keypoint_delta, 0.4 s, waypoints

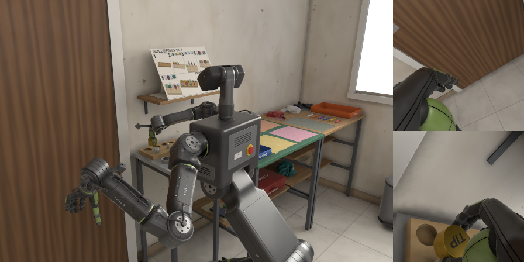R -254 610 1711, -7 94 33, -23 -34 91, 45, tips 16 12 125, 24 73 125, 6 71 125, -10 43 56, -22 42 51. L -360 587 906, 0 100 0, 75 0 -67, 96, tips 15 12 123, 21 -106 124, 4 -106 125, -13 -107 122, -28 -104 102. Base. Camera 711, 0 31 95, 100 0 0

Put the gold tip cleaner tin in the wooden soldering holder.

R472508530500496505507510479t500516498i499493499m501492498r500499500l501500500 L500500500500500500500500500 B500500500
